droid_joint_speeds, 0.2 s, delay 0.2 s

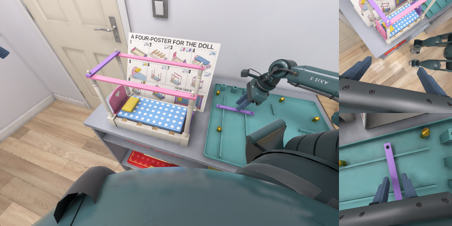R joints 112 104 -125 99 -83 65 -53, 338 -520 47, 22 22 -95, 72 -70 1, 30. L joints 113 45 -88 82 -55 93 130, 487 179 353, -3 -44 -90, -100 7 0, 110. Torso joints 390. Base. Head -27 49. Camera 99 -35 494, 58 -29 -76, -45 -89 0

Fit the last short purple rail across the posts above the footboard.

[-0.33, -0.12, 0.04, -0.03, 0.09, -0.30, -0.02, 0.73, -0.01, 0.01, 0.00, 0.02, 0.00, -0.01, 0.00, 0.00, 0.005, 0.000, 0.000, 0.00, 0.00, 0.00]
